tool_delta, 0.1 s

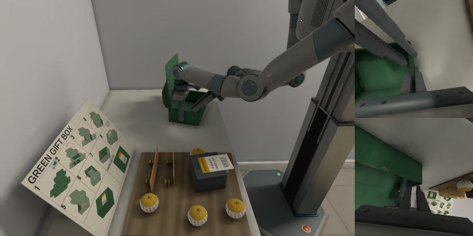R 76 592 955, -77 59 -24, 26 -5 -96, 16. L 12 657 967, 0 100 -1, -29 -1 -96, 9. Base. Camera 689, -1 56 83, 100 1 0

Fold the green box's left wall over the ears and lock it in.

R481495482506512483506 L498501501501500500498 B500500500
